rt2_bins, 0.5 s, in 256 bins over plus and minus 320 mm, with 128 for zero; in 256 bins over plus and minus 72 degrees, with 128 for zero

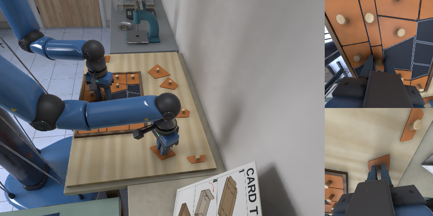R 566 -243 39, 0 0 -100, 41 -91 0, 15. L 351 37 43, 0 1 -100, 94 -35 0, 35. Base. Camera 473 -619 682, 14 66 -74, 99 -14 6

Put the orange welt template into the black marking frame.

0 128 128 132 128 128 128 255 128 128 131 128 128 128 161 128 128 128
